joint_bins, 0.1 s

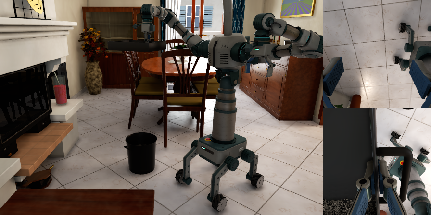R joints -15 136 41 98 131 -88 94, 471 -294 1081, 4 2 -100, -86 -50 -4, 3. L joints 160 80 -129 104 104 -108 22, 403 480 998, 0 0 -100, 0 -100 0, 96. Torso joints 225. Base. Camera 1373 1096 1194, -56 -77 -31, -81 59 0

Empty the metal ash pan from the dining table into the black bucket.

128 128 128 128 128 128 128 0 128 128 128 128 128 128 128 255 128 128 128 128
